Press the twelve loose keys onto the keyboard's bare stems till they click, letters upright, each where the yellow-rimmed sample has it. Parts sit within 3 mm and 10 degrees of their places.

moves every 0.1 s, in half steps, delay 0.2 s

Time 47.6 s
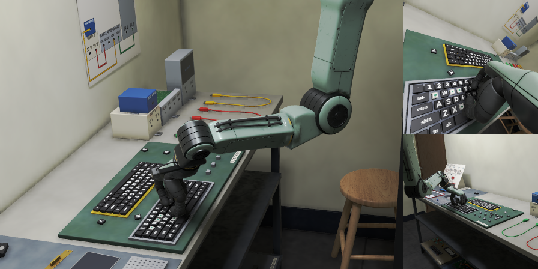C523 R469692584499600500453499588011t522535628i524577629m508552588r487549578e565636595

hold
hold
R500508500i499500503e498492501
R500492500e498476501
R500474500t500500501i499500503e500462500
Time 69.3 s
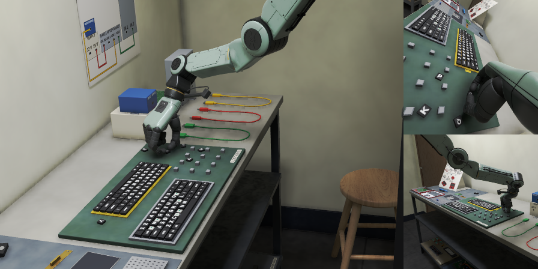C523 R460693674500600500429500430002t522539629i525569630m508552585r487548575e535601646

R503478477500508500500m500500496r500501497
R505480461500514500500
R508484444500520500500m500501497r500501497
R510488432500524500500
R512492427500526500500
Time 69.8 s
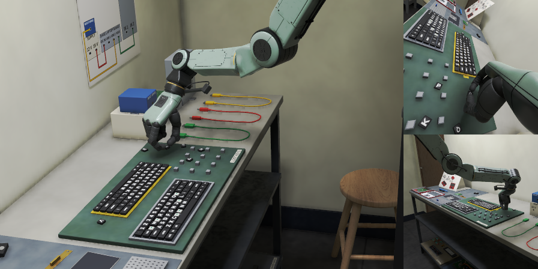C523 R461688670500600500425500433002t522540629i525569631m508552579r487549571e541608638

R510492424500528500500m500501498r500502498
R513494409498534501500
R514494398498538501500
R515494395500538500500
R515498395500538500500
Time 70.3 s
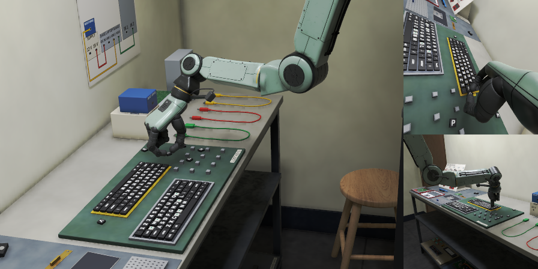C523 R464685649500600500410500456003t522540629i525569631m508554576r487551567e558619617

R515500400499536503500
R514502411499532503500
R511504419498530501500
R510504422498530501500
R510506424498528501500
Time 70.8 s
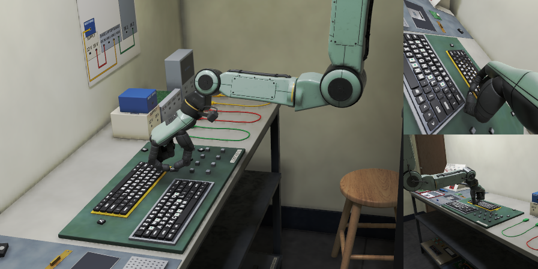C523 R468684622500600501401500489003t522540629i525569631m508554575r487552567e579622602

R511506425498526501500
R510506428498526501500
R510508428498526501500
R511510425498528501500
R510510424497528499500
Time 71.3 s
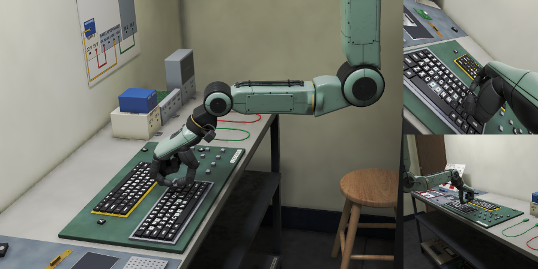C523 R471685601500600500401500516003t522540629i525569631m508554575r487552567e587622602

R508510438497522499500
R505512461500514500500
R504512483
R500504496497502499500
hold
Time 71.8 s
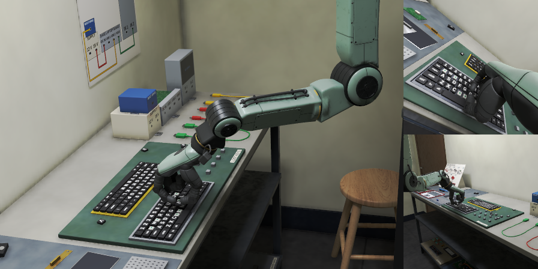C523 R473688584499600501407499537003t522540629i525569631m508554575r487552567e585622604

hold
R500502500
R500510500
R498516501
R498512501
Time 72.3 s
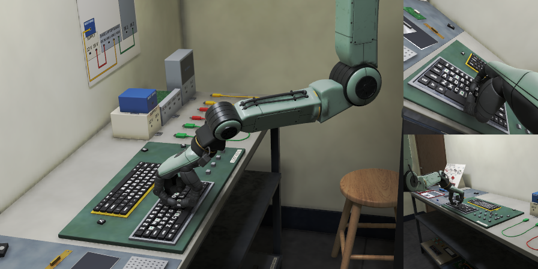C523 R473689583500600499408500538003t522540629i525569631m508554575r487552567e584622603

R500506500502500499500t501505498i501496498
Rt500502499i500498499
R500498500t500499500i500501500
R500494500
R504490498t500498500i500502500
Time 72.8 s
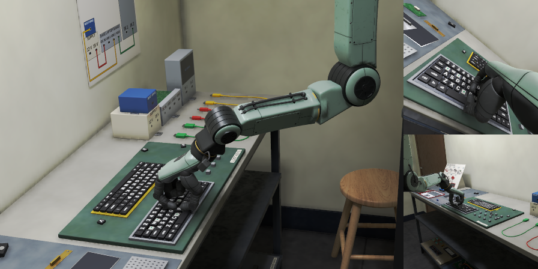C523 R473691583500600500407500538003t522540629i525569631m508554575r487552567e583622603

R519492498t500497500i499505500m500499504r500499504
R530498498t500499500m500499507r500498506
R522504499t500501500m500501508r500499506
R509510500m500500507r500499507
R500518500m500500507r500499506
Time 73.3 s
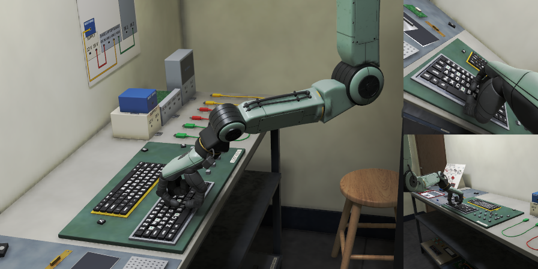C523 R477690583500600500408500538007t522537629i524573631m508553579r487551570e587622604

R500524500m500498505r500498505
R502520499i500500501m500499504r500499503
hold
R502518499i500501502
hold
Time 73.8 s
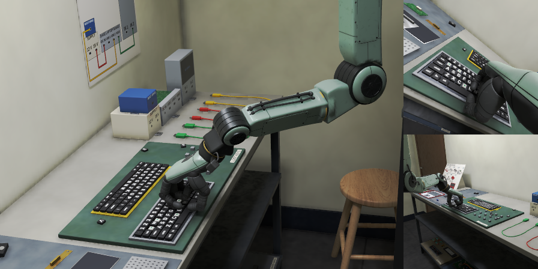C523 R477692583499600500408499538004t522539628i524573629m508552589r487548579e587622605

R502514499
R502498499t501499502i500502503
R503480503t501495502i499505503
R501472522i499506502
R501472543500502500500t500497499i499503499
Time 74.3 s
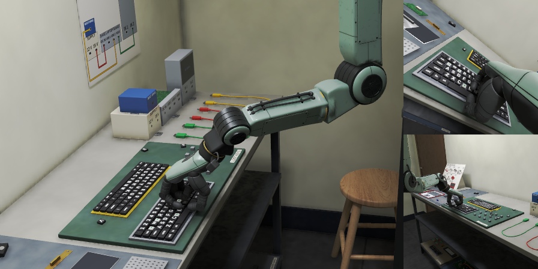C523 R478692583500600500408500538004t522539629i524574630m508552589r487548579e587622605

R503480573
R503484597
R501488607500502500500
R502492606i500499500
R503496608503502501500
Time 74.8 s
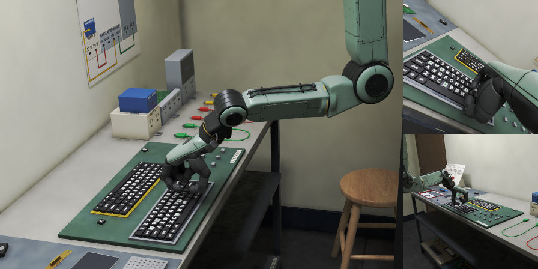C523 R478685598500600500408500539011t523535628i523578631m508552590r487548579e592622604

R503498608503502501500
R503500608
R502504610502504499500
R502508615
R502510615
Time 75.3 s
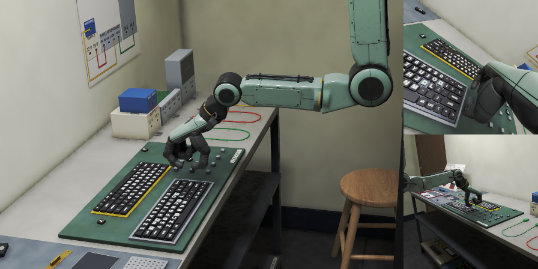C523 R479684628500600499408500540010t523535628i523577631m508552590r487548579e591622599

R502512610503502501500
R503514592
R502514560502502499500
R501514528
R500508509
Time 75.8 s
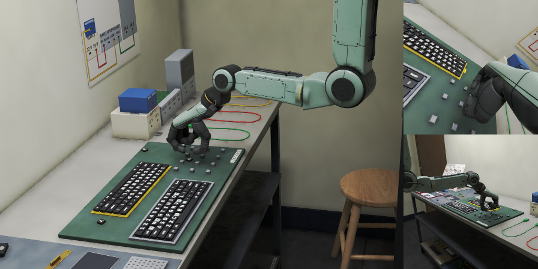C523 R479687657499600499409500541010t523535628i523577631m508552590r487548579e580622602

hold
hold
hold
R494512496
R490524491
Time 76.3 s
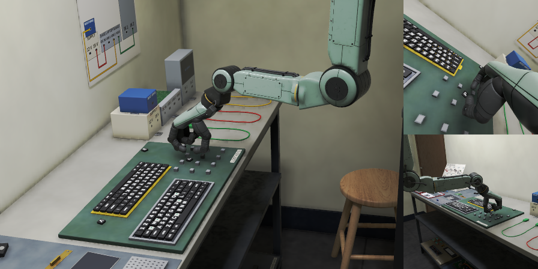C523 R479689661500600499409500542010t523535628i523577631m508552590r487548579e578622603

R492524492
R497518497t499501500i500498500
Rt500505500i501495500
R502502499i501495500
Ri501495500
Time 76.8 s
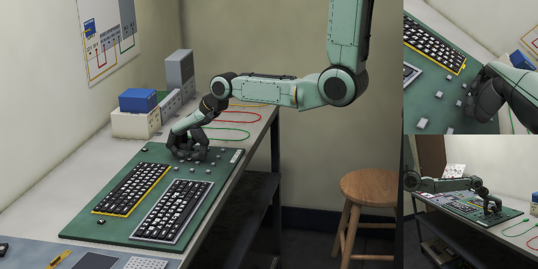C523 R478694660500600500409500542010t522535628i523577631m508552590r487548579e577622604

Ri501495500
Ri500495500
Rt499501500i500495500
Rt500499500i500499499
Rt501502498i501497497m500500498r500500498
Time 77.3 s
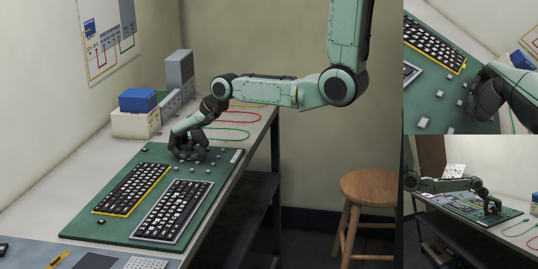C523 R478694660500600500409500542002t522540629i525570631m508552590r487548579e577622604

Rt501505497i501496496m500499496r500500496
Ri501496498
R500494500t500507497i500495498m500500496r500500496
R500488500m500500496r500500497
R500482500i501494498m500500496r500500497
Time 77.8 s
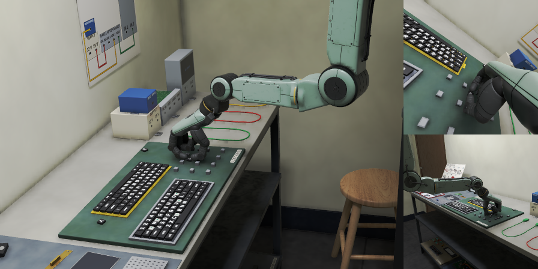C523 R478694660500600500409500542002t523539628i525569630m508551586r487549576e577622604

R499478498m500500496r500501497
R498474486500510500500
R496476471500522500500m500500496r500501497
R495482459500530500500
R493488455500534500500m500501497r500501497
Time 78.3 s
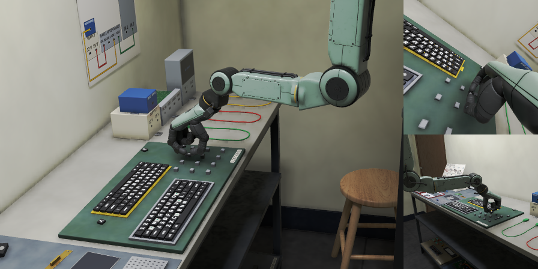C523 R478689659500600500411500545002t522539628i525569631m508552580r487549572e579622603

R493490453500536500500
R493492453500538500500
R494494450499538498500t502506498m500502499r499501499
R493494449499540498500
R492494447500542500500
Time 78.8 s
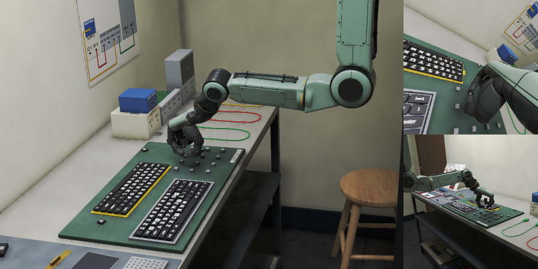C523 R476685646500600500430500571002t522539628i525569631m508553577r487551568e583622601

R492496442500546500500
R492500436497550499500
R489504430497552499500
R490508426497558499500
R489510420497562499500
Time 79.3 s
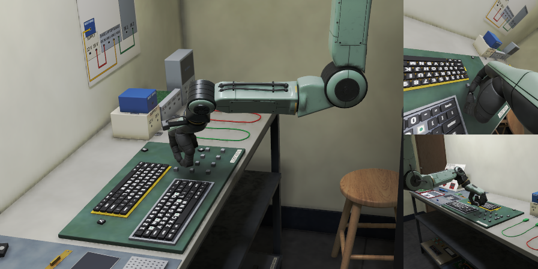C523 R475684631499600501466499594003t522539629i525569631m508554576r486551567e576622602

R489510420497562497500
R491512423497558497500
R492516440498546496500
R496516465497526497500
R500512485497512497500
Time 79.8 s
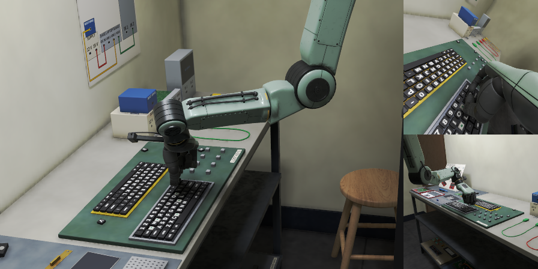C523 R472686610498600501522499598003t523539629i525569631m508554576r486551567e554619596

hold
hold
R500500500497500499500
hold
hold
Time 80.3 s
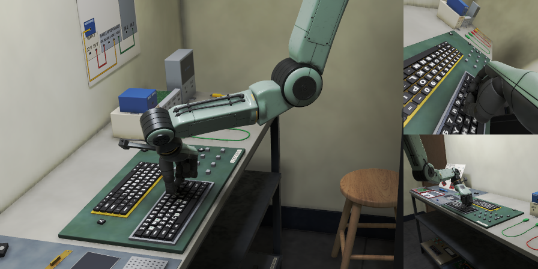C523 R472689605500600501534499594003t523539629i525569631m508554576r486551567e548617594

R498510501
R498518501
R498514501
R500506500t501505498i501496498
Rt500502499i500499499
